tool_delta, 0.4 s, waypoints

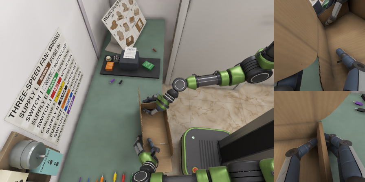R 16 824 396, -81 58 3, -1 -7 100, 9, tips 0 -12 143, 12 14 147, -12 14 148. L -6 798 211, -27 34 90, 78 63 -1, 42, tips 0 53 145, 12 -10 146, -12 -3 143. Base. Camera 1706, -3 85 53, 100 4 0

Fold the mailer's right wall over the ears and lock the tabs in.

R502502502511490503491t500503498i500492497m500489496 L492507504501498505511t500514498i500504498m500500501 B500500500
